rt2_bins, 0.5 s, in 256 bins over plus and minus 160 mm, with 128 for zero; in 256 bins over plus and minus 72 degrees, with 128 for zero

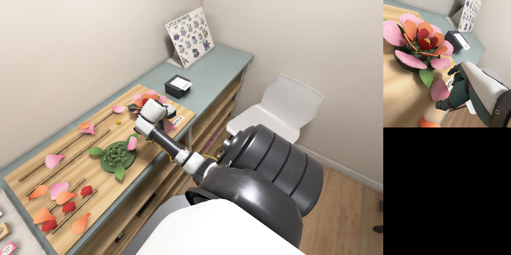R 449 -397 67, 0 -2 -100, 43 -90 2, 56, tips 15 -1 124, 15 95 125, 6 43 74, -10 40 66, -21 39 59. Base. Head -53 53. Camera 36 -63 691, 36 -48 -80, -80 -60 0

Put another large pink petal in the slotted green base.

0 128 128 119 128 128 128 108 128 128 128 128 128 128 128 128 128 128 128 128 128 128 128 128 128 128 128 128
